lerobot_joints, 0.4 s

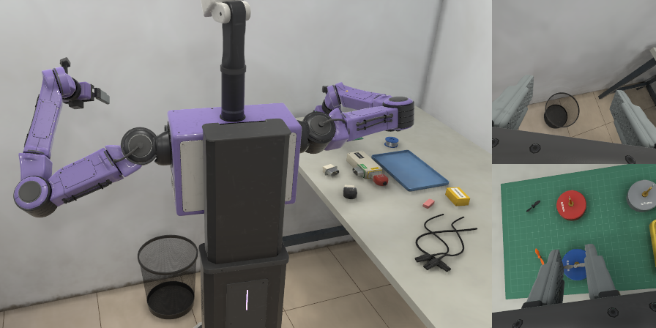R joints 130 83 40 101 73 56 -6, 555 -455 55, 51 8 -86, 16 -99 0, 28. L joints 150 117 67 130 71 90 -20, 429 386 275, 73 -36 -58, -32 -93 17, 94. Torso joints 664. Base. Camera -1156 251 906, 85 -20 -49, -22 -97 2
{"right_j1.pos": 130.0, "right_j2.pos": 83.4, "right_j3.pos": 40.0, "right_j4.pos": 101.1, "right_j5.pos": 72.6, "right_j6.pos": 56.5, "right_j7.pos": -6.3, "right_grip.pos": 30, "left_j1.pos": 149.7, "left_j2.pos": 116.9, "left_j3.pos": 66.8, "left_j4.pos": 129.8, "left_j5.pos": 71.3, "left_j6.pos": 90.4, "left_j7.pos": -20.1, "left_grip.pos": 100, "t1.pos": 663.9, "forward.pos": 0.0, "left.pos": 0.0, "turn_left.pos": 0.0}

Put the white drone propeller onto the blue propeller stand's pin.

{"right_j1.pos": 129.4, "right_j2.pos": 83.2, "right_j3.pos": 39.7, "right_j4.pos": 101.0, "right_j5.pos": 72.8, "right_j6.pos": 55.4, "right_j7.pos": -5.8, "right_grip.pos": 27, "left_j1.pos": 149.7, "left_j2.pos": 116.9, "left_j3.pos": 66.8, "left_j4.pos": 129.8, "left_j5.pos": 71.3, "left_j6.pos": 90.4, "left_j7.pos": -20.1, "left_grip.pos": 100, "t1.pos": 663.9, "forward.pos": 0.0, "left.pos": 0.0, "turn_left.pos": 0.0}
